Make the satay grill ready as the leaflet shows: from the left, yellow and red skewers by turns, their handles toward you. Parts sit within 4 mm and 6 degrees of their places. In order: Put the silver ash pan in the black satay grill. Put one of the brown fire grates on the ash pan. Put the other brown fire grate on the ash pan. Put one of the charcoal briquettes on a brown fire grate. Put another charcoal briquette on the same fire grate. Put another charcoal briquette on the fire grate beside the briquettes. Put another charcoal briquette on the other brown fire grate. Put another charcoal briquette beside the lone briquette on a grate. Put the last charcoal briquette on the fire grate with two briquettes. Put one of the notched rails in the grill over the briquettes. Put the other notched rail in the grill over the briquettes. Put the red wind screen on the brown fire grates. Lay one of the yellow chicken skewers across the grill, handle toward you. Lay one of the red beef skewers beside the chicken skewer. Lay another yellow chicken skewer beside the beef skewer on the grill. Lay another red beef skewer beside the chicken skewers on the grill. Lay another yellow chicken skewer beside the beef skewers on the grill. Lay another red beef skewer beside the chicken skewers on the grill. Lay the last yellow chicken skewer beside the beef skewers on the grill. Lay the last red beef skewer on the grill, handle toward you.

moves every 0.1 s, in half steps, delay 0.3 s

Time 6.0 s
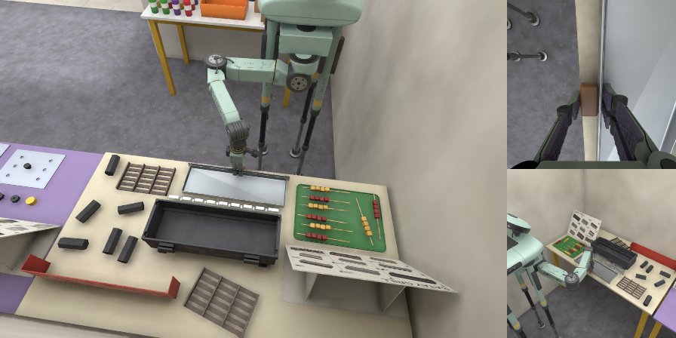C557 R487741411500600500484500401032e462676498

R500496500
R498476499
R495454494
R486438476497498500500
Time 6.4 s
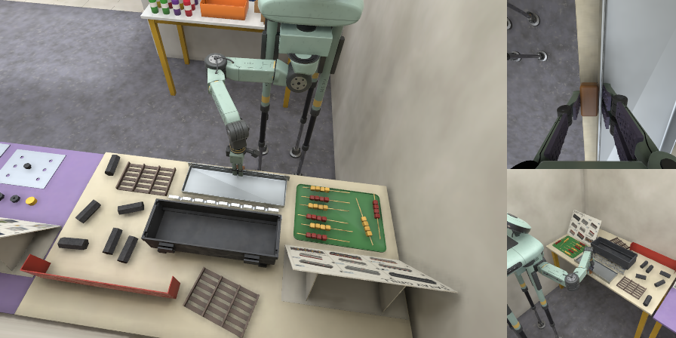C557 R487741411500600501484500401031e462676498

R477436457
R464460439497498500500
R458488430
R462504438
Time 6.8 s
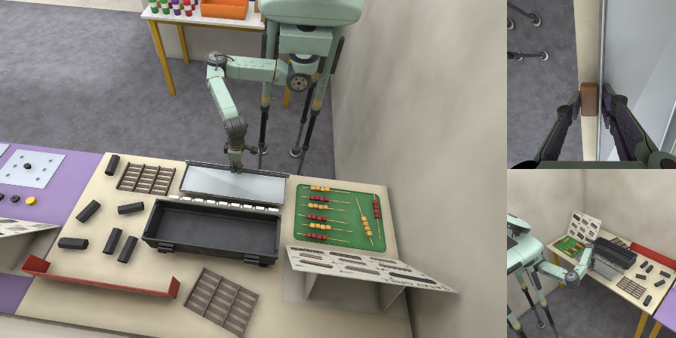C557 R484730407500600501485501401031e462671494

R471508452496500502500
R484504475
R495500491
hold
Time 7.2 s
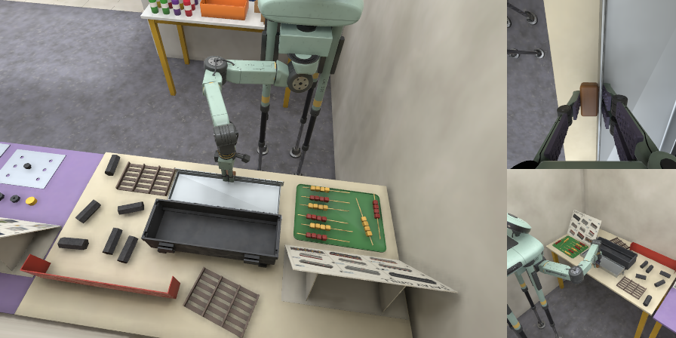C557 R477729395501600501486501401031e463671485

hold
R497510500497498500500
R497520498
R498516496496500499500
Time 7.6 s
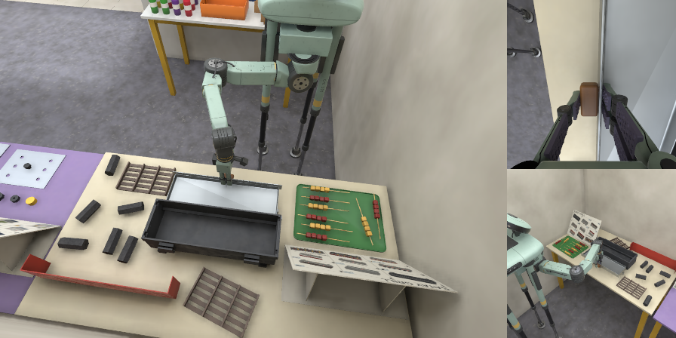C557 R476730393500600500486500401031e463671482

R499506492
R499500489497500500500
R499498482
R495496464
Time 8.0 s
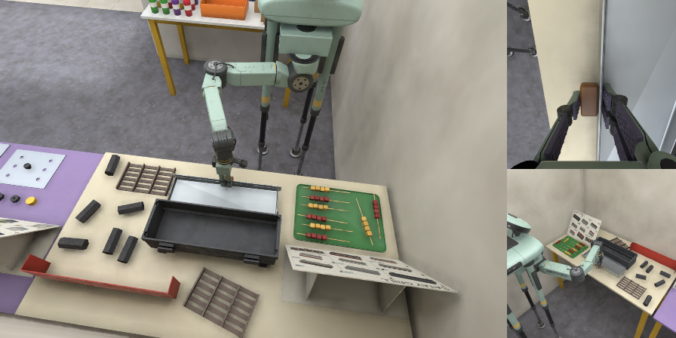C557 R475733392500600499486499401031e463673482

R491496443
R491498430
R491498427
R489496426
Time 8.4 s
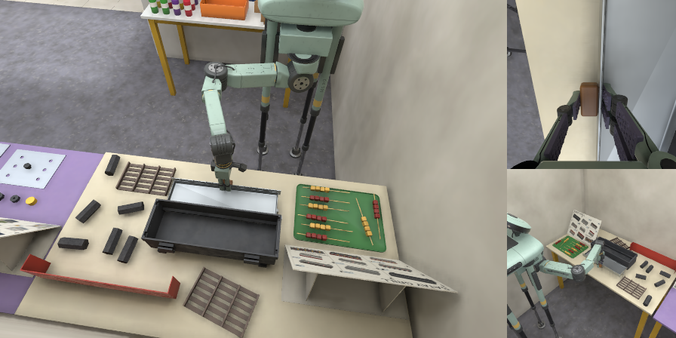C557 R475734386500600499486499401031e464673478

R490496431
R493500447
R496504466
R497502485
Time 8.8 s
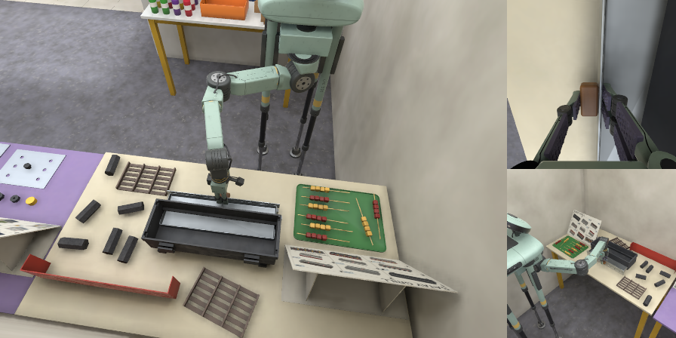C557 R472734371501600500486500401031e467674464

R499498494
hold
hold
R500500500500500500514
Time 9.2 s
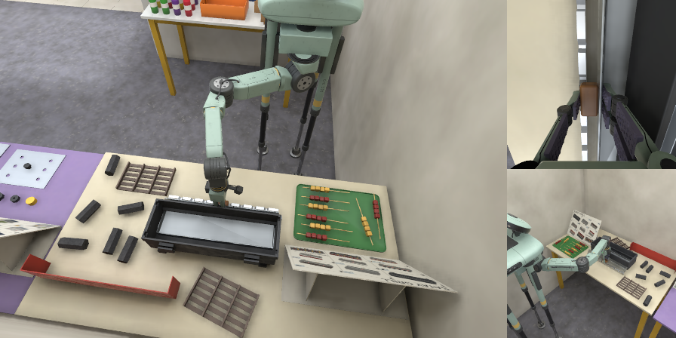C557 R472735365500600499486499401031e470674456

R500500500500500500508
hold
hold
R499488502
R499468502
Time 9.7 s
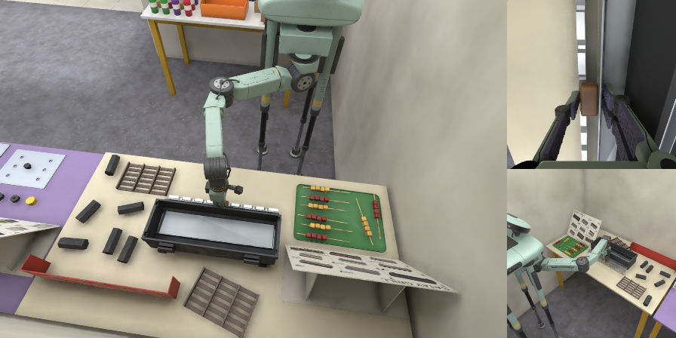C557 R472734365500600499486499401039e471674456

R499452502
R500448503
R503458515
R504474531
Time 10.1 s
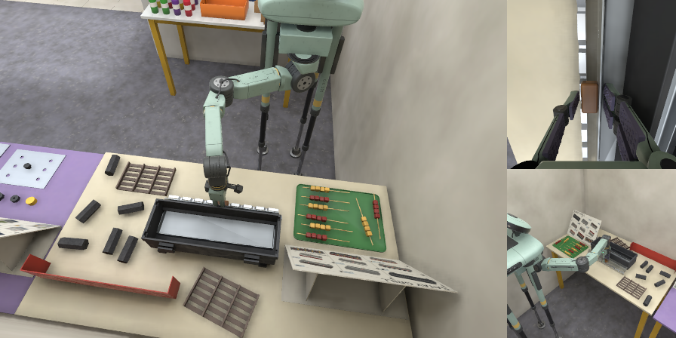C557 R471730365500600499486499401039e471671456

R506492548
R508500559
R507512556
R505528539
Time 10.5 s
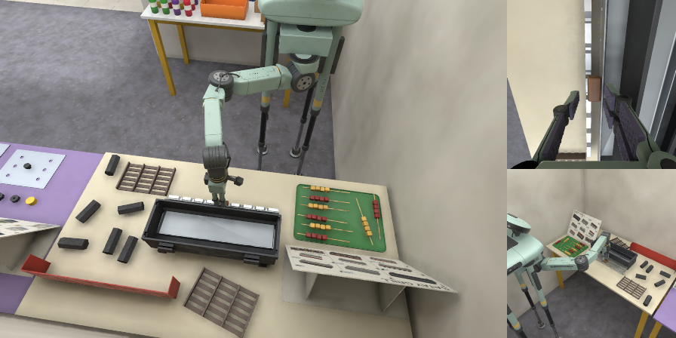C557 R472723369500600499486499401039e469668462

R503542520e492528514
R500546503
R499536489
R498518473
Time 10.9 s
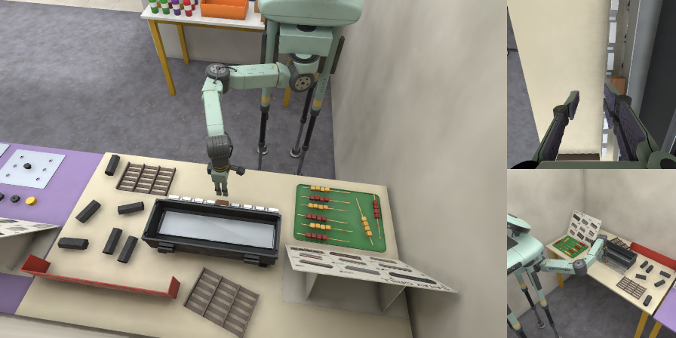C557 R473727379500600499486498401039e466671470

R495506464
R495500461
R494500465
R495500474
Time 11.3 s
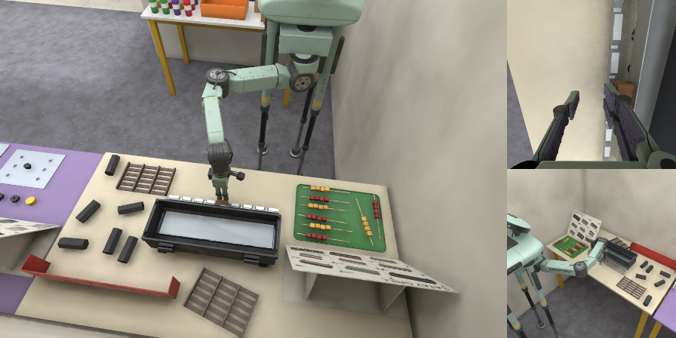C557 R473733377500600499486499401039e466674467

R498500483
hold
R501498506
R504492518500500500500
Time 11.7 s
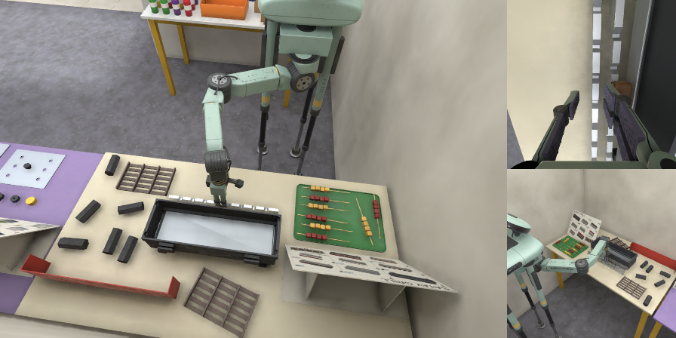C557 R472733369500600499486499401039e469674460

R505482529
R503468535
R503464535
R504468531
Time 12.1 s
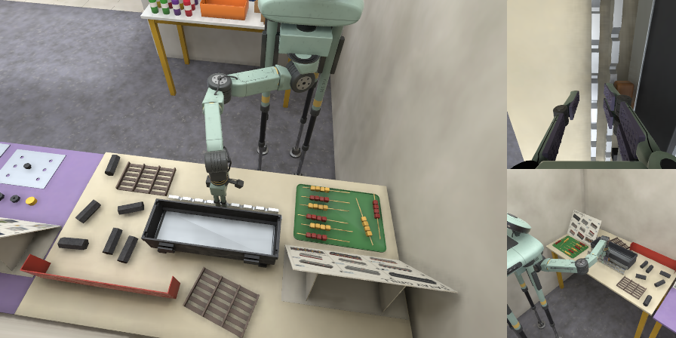C557 R473732371500600499486499401039e468673463

R504478518
R501490508
hold
hold
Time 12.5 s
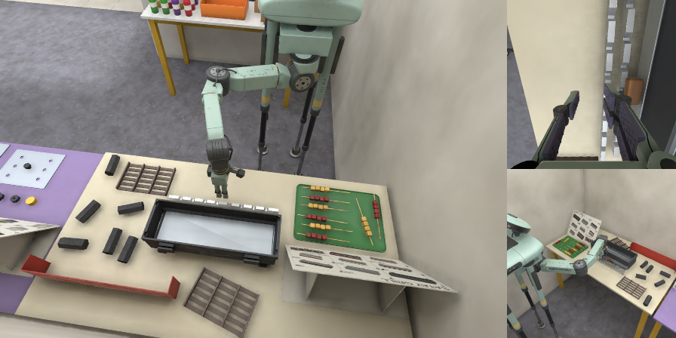C557 R473725378500600499486499401039e466669469

hold
R500482500
R500458500
R500432500
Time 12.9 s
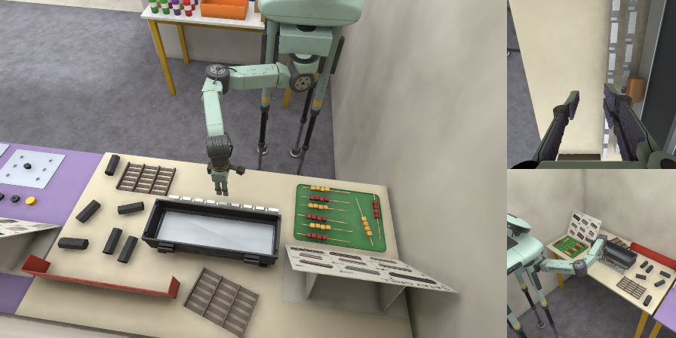C557 R473724379500600499486499401039e466669469

R500422500
R500432500
R498452499
R500476500
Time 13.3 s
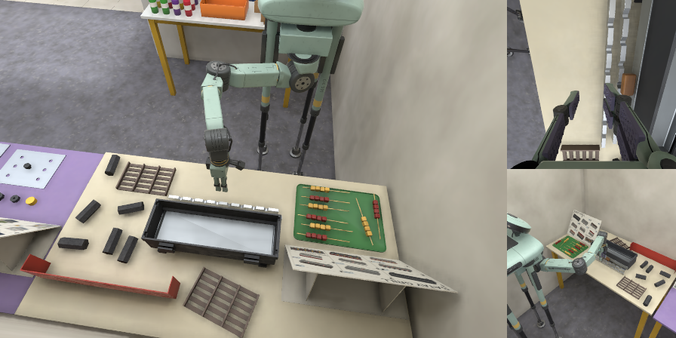C557 R473712379500600499486499401039e467663468

R500492500
R500500500
hold
hold
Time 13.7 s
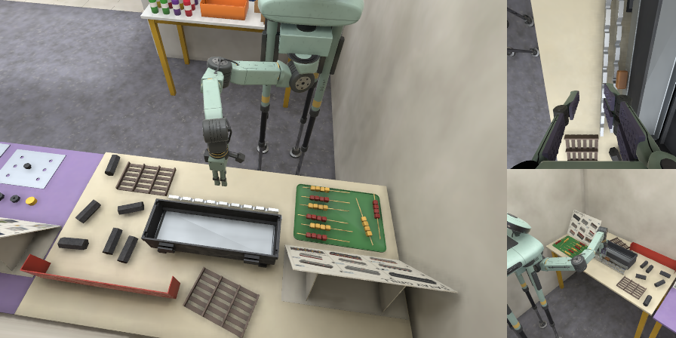C557 R473706379500600499486499401039e468660468

B504497498
B510492494
B519485489
B526478484
B533472479
B538468477
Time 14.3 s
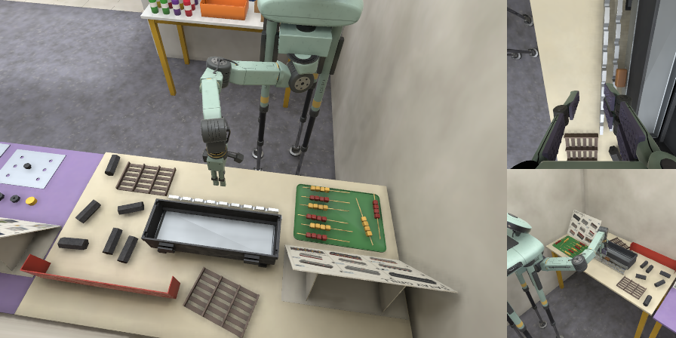C557 R469705377500600499485499401039e464660466

B543464474
B547461471
B550458468
B552456467
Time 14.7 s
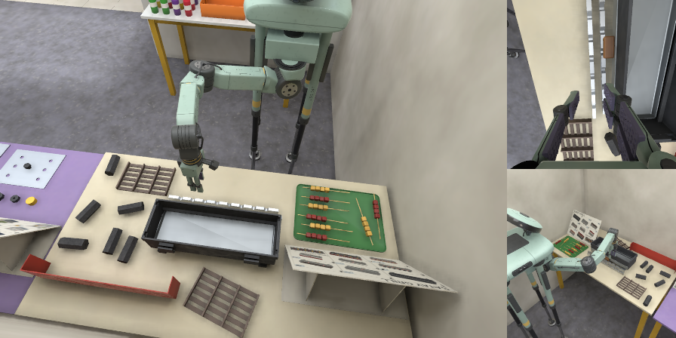C557 R446705370500600499479499402039e444660458

B552455468
B551456468
B550458469
B547460471
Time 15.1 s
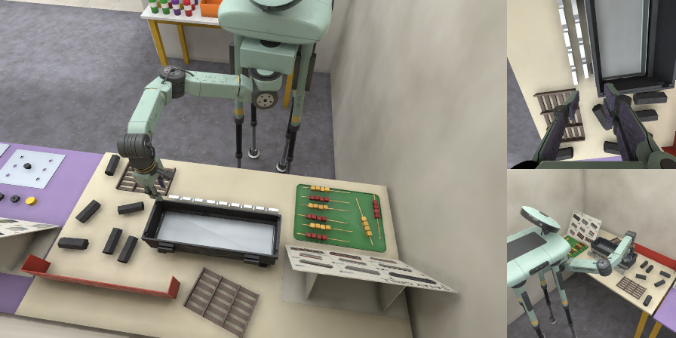C557 R414706363500600499471499404039e422660452

B544463473
B538467476
B533473479
B527478483
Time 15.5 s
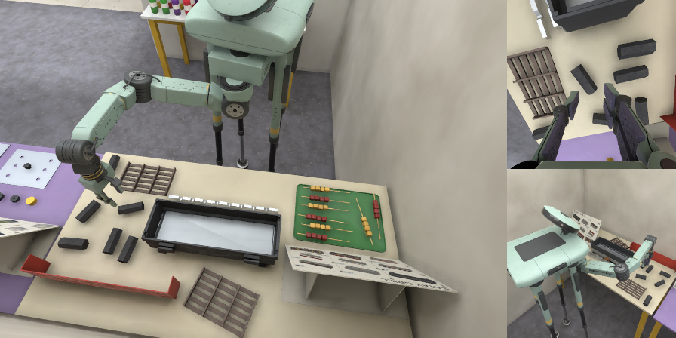C557 R373706357500600499462500408039e387660444

B520484488
B513489493
hold
hold
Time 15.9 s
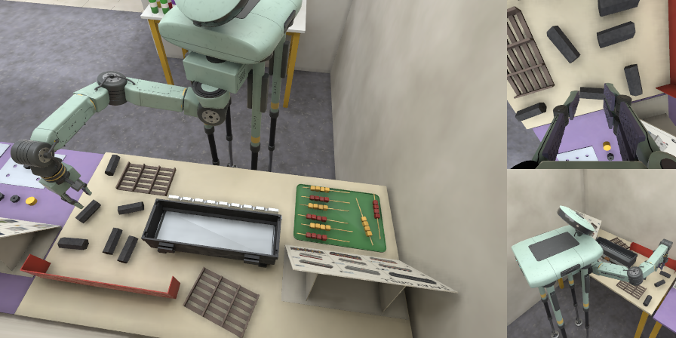C557 R351706356500600499457500410039e374660443

hold
hold
hold
hold
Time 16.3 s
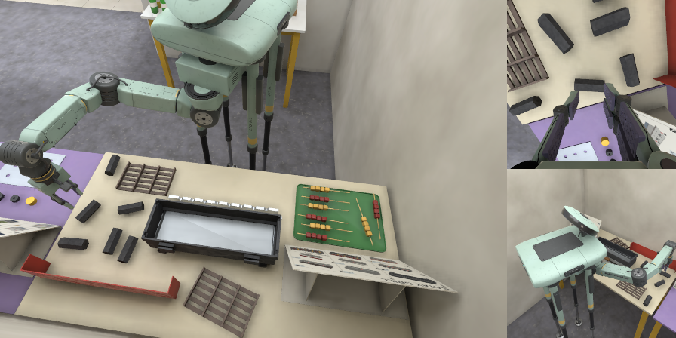C557 R346706356500600499456499410039e369660442

hold
R513508513500510500540
R526518528500524500540
R544530547500538500540
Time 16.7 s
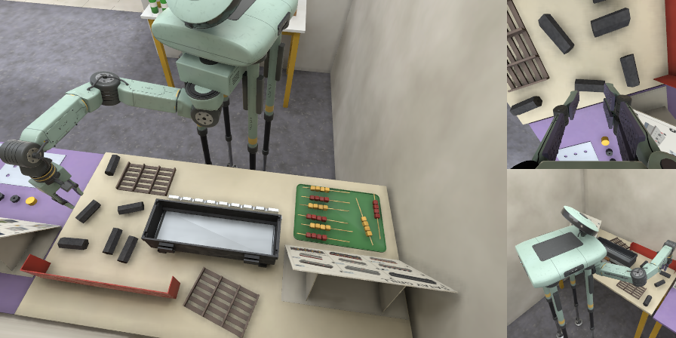C557 R346706356500600499456499410039e369660442

R559538561500550500540
R569544571501558498540
R571544575501562498500
R572546576500562497500
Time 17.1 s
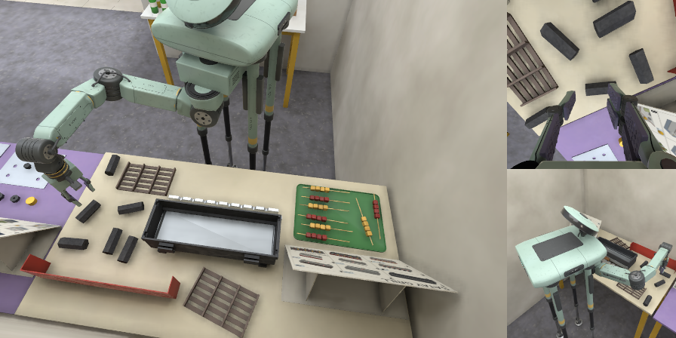C557 R354711365499600499435499424060e370661454

R572546576500562497500
R574548578501564498500
R572546576501562498500
R569544571500560497500
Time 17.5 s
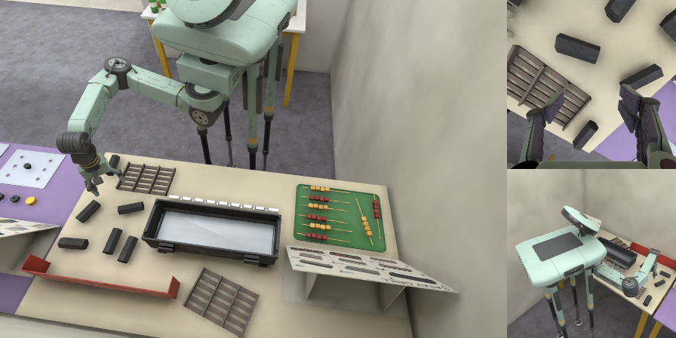C557 R369721380499600499409499459091e374662471

R563540566500554497500
R548530550501540498500
R531520532501526498500
R515512517501514498500
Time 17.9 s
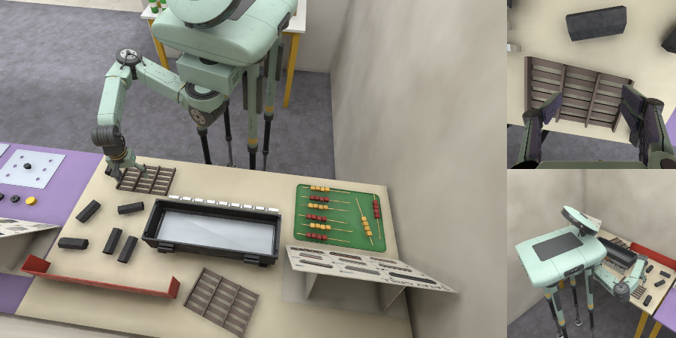C557 R382729394499600499400499497091e379662483

R505504506
hold
hold
R498518499
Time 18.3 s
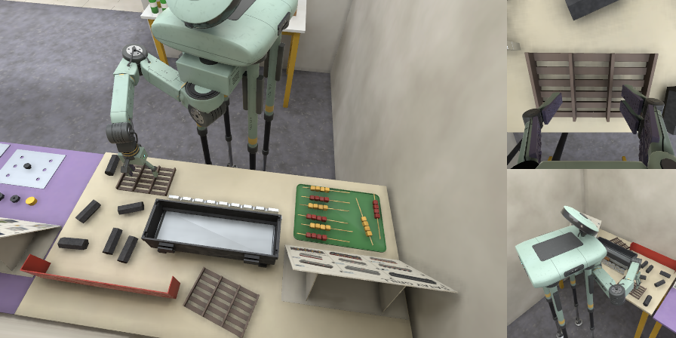C557 R388733400500600500401500514091e383662489

R498534499
R500540500
R500532500
R500520500
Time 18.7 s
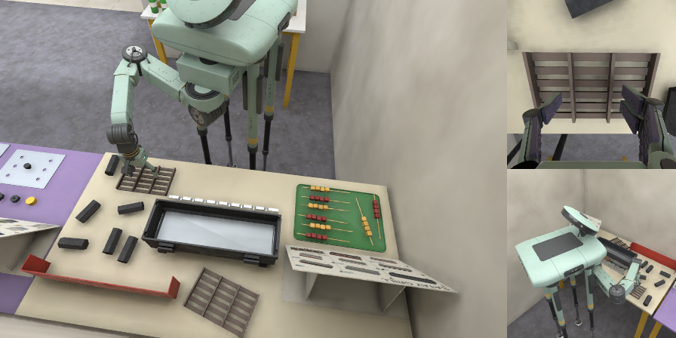C557 R388735400500600500401500514091e383663489

hold
hold
hold
R500500500500502500464
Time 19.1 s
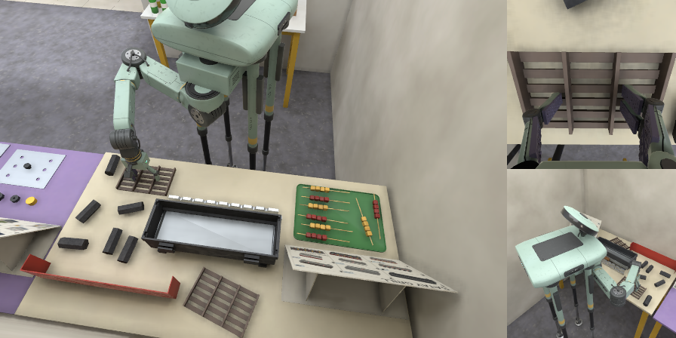C557 R388741400500600500401500514091e382666489

hold
hold
hold
hold
hold
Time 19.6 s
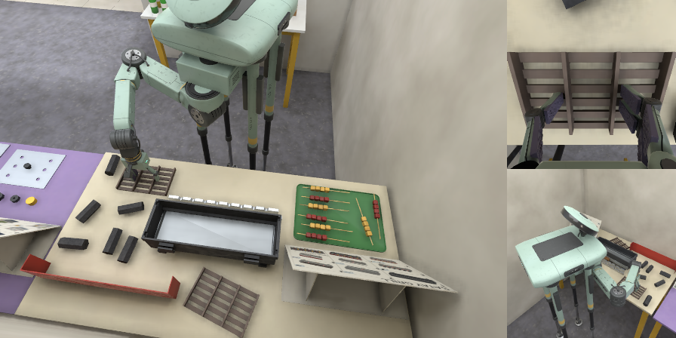C557 R388741400500600500401500515085e382666489

hold
hold
R500488500
R500466500
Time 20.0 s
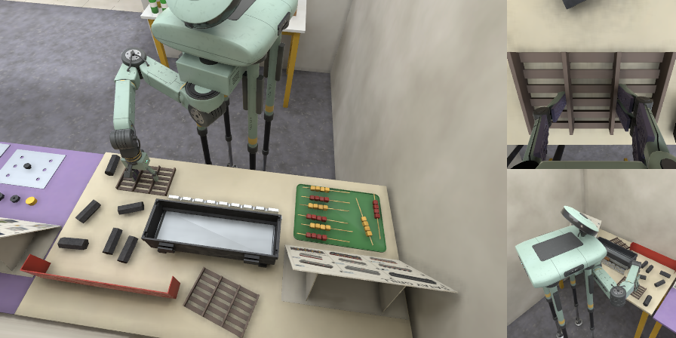C557 R388741400500600500401500515076e382666489

R501436498
R504406495
R509388489
R517380478
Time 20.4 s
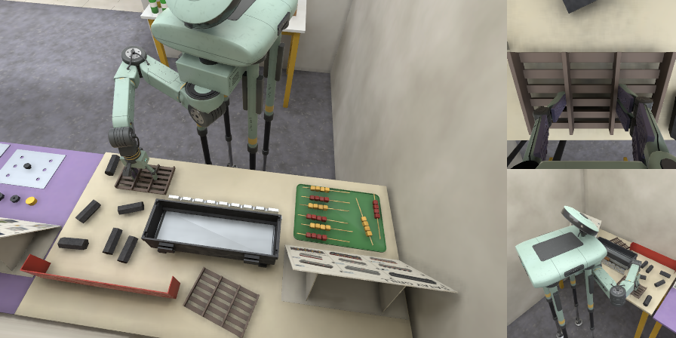C557 R388737400500600500401500515075e383665489

R531390463
R545400449e484454439
R557422433e463480413
R568446419e461480394
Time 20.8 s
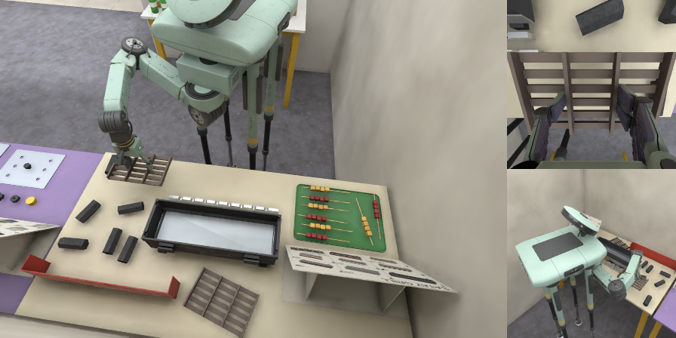C557 R391714396500600500401500515075e385654488

R576472412e460490378
R582490407e466496367
R579506407e470516363
R578518409e481520361
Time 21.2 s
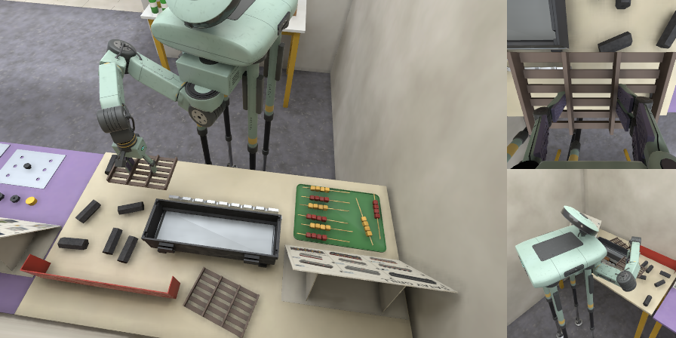C557 R406699379500600501401500515075e377646464

R579524407
R578526409
R577526410e515520370
R570526415e519532378
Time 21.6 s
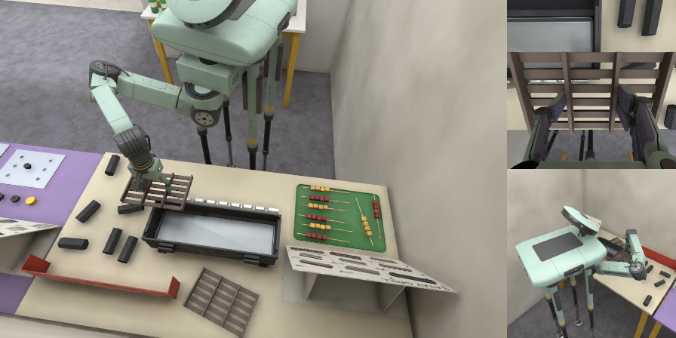C557 R420702362500600501401500515075e373648442

R559522430498498499500e523520404
R543514447e523506434
R525506471
hold
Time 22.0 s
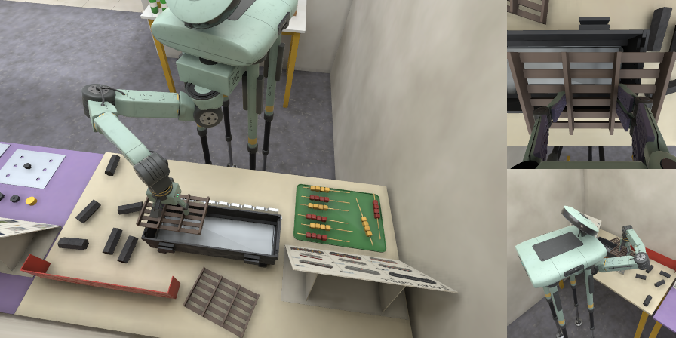C557 R436708344500600501401500515075e376651414

hold
hold
hold
R500502500
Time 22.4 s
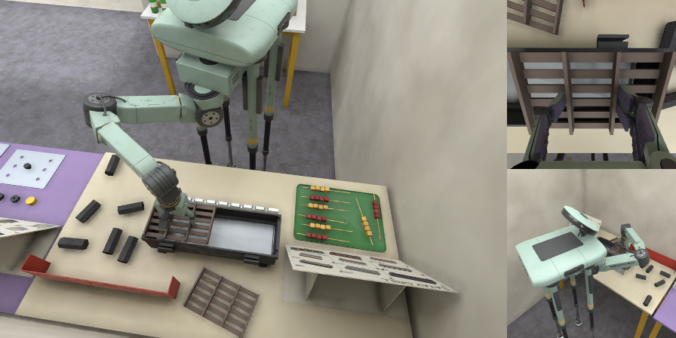C557 R440709338500600500401500514075e379652405

R500508503
R500522503
R500534503
R500548500
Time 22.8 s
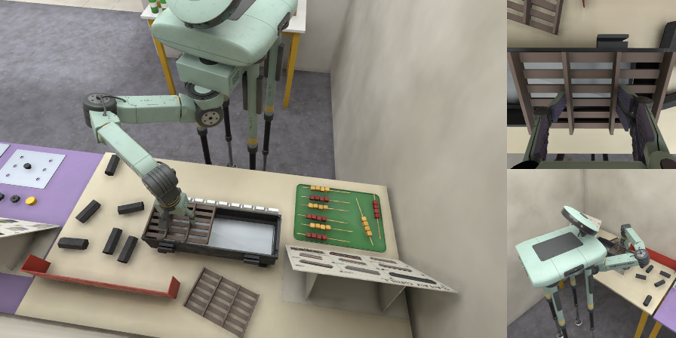C557 R440710338500600500401500514075e379652405

R500554500
R500548500
R500536500
R500518500
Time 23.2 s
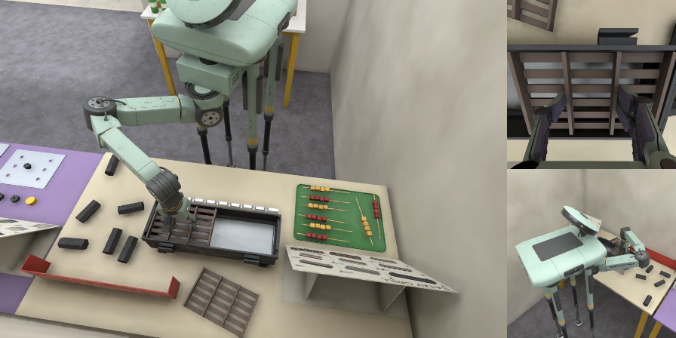C557 R440720339500600500401500514075e378656404

hold
hold
hold
hold
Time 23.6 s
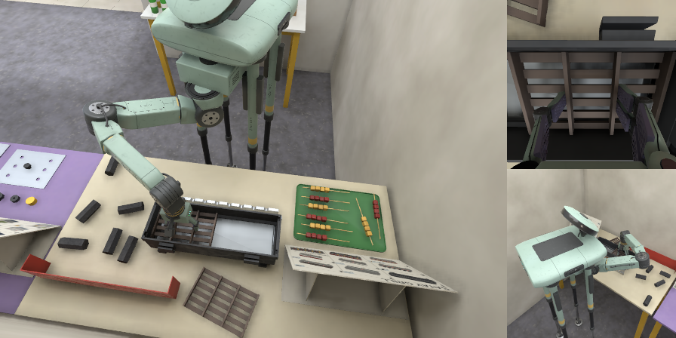C557 R440726339500600500401500514075e378659403

R500500500498500499516
hold
hold
hold
hold
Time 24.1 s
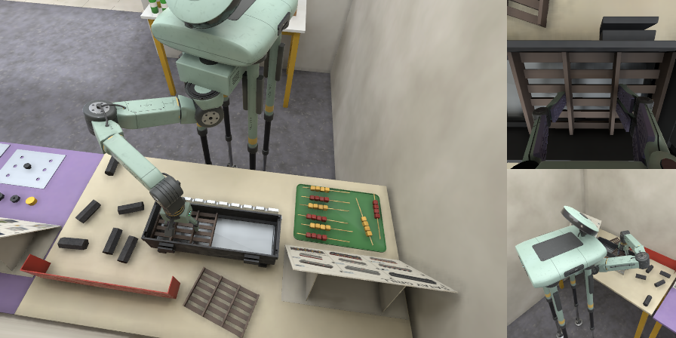C557 R440726339501600499401501514082e377659404

hold
R500496500
R500478500
R501454498
R504426495502502501500
